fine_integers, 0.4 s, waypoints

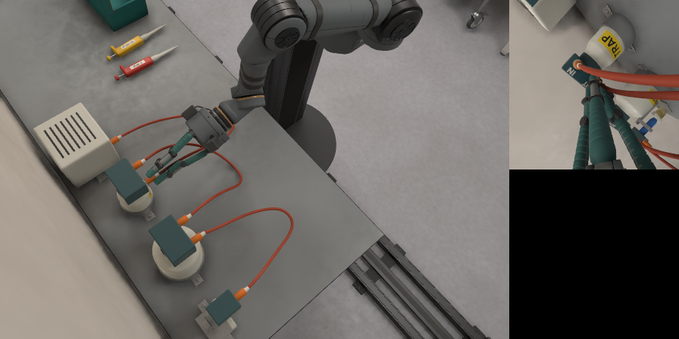R 100 -648 148, -2 -95 -30, 0 30 -95, 18. Base. Camera 533 -759 1064, -29 31 -91, 63 77 6
10036,-64844,14793,-161,-25168,18518,1809,0,0,0

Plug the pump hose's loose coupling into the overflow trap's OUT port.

9935,-67332,15526,28,-24779,19076,7,-2,-2,-2
